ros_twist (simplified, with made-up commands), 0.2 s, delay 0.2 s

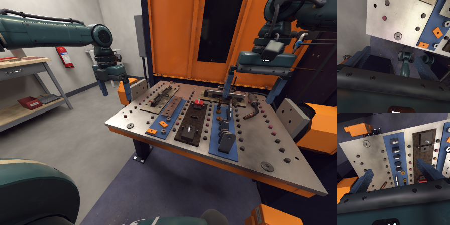R 490 -97 236, 0 0 -100, 0 100 0, 110. L 449 381 181, 0 0 -100, 0 -100 0, 110. Base. Head 19 35. Camera 112 28 396, 77 27 -57, 33 -94 0

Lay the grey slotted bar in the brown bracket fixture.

right_twist: {linear: {x: 0.000, y: 0.000, z: 0.000}, angular: {x: 0.00, y: 0.00, z: 0.00}}
right_gripper: {position: 0.110}
left_twist: {linear: {x: 0.000, y: 0.000, z: 0.000}, angular: {x: 0.00, y: 0.00, z: 0.00}}
left_gripper: {position: 0.110}
cmd_vel: {linear: {x: 0.117, y: 0.143}, angular: {z: 0.09}}
head: {pan: 0.00, tilt: 0.00}
